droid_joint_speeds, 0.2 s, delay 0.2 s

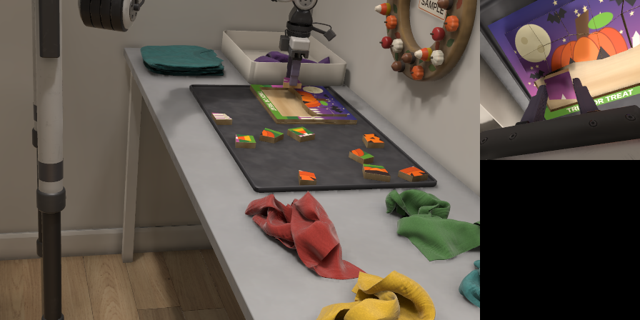R joints -65 99 104 80 79 78 -3, 772 267 65, -1 0 -100, -16 -99 0, 43. Torso joints 589. Base. Camera 53 -1532 663, 29 87 -41, 96 -27 11

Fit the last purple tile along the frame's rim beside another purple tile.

[-0.02, -0.01, 0.01, -0.03, 0.00, -0.02, -0.06, 0.68, 0.000, 0.000, 0.000, 0.00]
